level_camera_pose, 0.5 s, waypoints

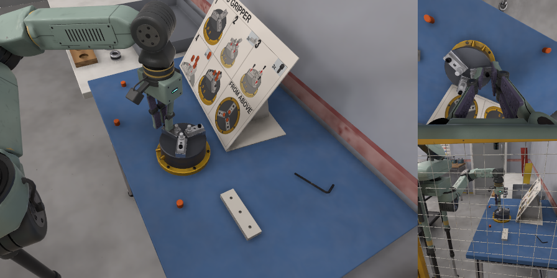R -91 499 490, 0 100 0, -78 0 63, 16. Camera 601, 3 75 66, 100 -4 0
R477625372500600500422500563016

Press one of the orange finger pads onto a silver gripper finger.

R470616377500600500423500563042
